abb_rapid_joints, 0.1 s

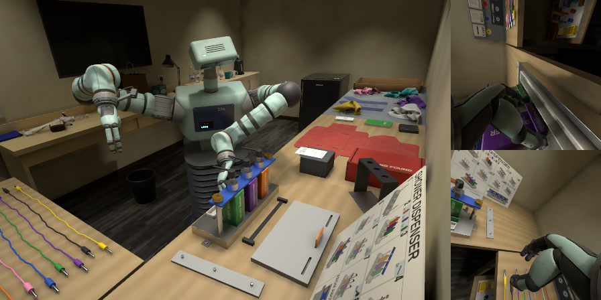R joints 121 92 -83 99 119 -84 55, 574 -327 280, 0 0 -100, 100 9 0, 36, tips 13 15 104, 20 63 106, 5 64 105. L joints 118 33 -106 107 66 -85 85, 571 5 56, 46 48 -75, -72 69 0, 45, tips 13 0 104, 13 -78 105, 5 -36 60. Torso joints 147. Base. Camera 1297 -126 544, -91 13 -40, 17 98 -6
T_ROB_R: MoveAbsJ [120.8,92.0,-82.9,99.3,118.5,-83.6,55.3], vmax, fine, tool0;
T_ROB_R: g_MoveTo 36.4;
T_ROB_R: Set_thumb [12.8,14.7,104.1];
T_ROB_R: Set_index [20.3,63.5,105.6];
T_ROB_R: Set_middle [5.3,63.9,105.3];
T_ROB_L: MoveAbsJ [118.4,32.8,-105.5,106.5,66.3,-85.4,85.1], vmax, fine, tool0;
T_ROB_L: g_MoveTo 45.2;
T_ROB_L: Set_thumb [12.6,0.4,104.4];
T_ROB_L: Set_index [12.7,-78.3,105.3];
T_ROB_L: Set_middle [5.3,-36.4,60.5];
Set_torso [146.7];
Set_base [0.0,0.0,0.0];

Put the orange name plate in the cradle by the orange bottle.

T_ROB_R: g_MoveTo 36.2;
T_ROB_R: Set_thumb [13.0,14.9,104.0];
T_ROB_R: Set_index [19.5,62.7,104.9];
T_ROB_R: Set_middle [5.2,64.0,105.3];
T_ROB_L: MoveAbsJ [120.0,33.1,-105.1,107.1,68.1,-85.6,84.7], vmax, fine, tool0;
T_ROB_L: g_MoveTo 44.7;
T_ROB_L: Set_thumb [12.6,-0.3,104.4];
T_ROB_L: Set_index [12.8,-78.6,105.3];
T_ROB_L: Set_middle [5.3,-36.3,61.9];
Set_base [-0.1,0.0,0.0];
